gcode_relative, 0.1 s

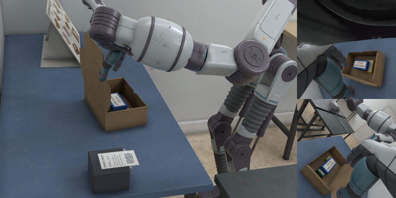R 703 -33 248, 19 23 -96, -35 92 15, 76, tips 21 10 154, 30 106 155, 6 106 155. L 727 277 256, 21 -25 -95, 62 78 -7, 62, tips 21 -17 153, 30 -99 155, 6 -99 154. Base. Camera 1014 1542 877, -28 -83 -49, -95 29 6

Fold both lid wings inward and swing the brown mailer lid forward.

T1 G91 G1 X6.7 Y1.6 Z1.6 A0.0 B-0.8 C4.0 S76.2
T2 G91 G1 X0.0 Y0.0 Z0.0 A0.0 B0.0 C0.0 S62.4
